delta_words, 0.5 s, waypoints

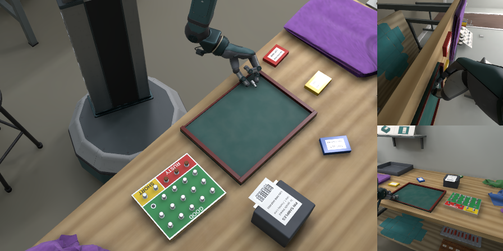R 186 1114 876, 36 60 -71, 90 -3 43, 9, tips 14 30 124, 15 64 125, 6 44 74. Camera 1133, -1 84 54, 100 1 0

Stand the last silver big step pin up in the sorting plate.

R down 2 tipnear 1 tipright 1 close 9t502510498i501491498m500500497
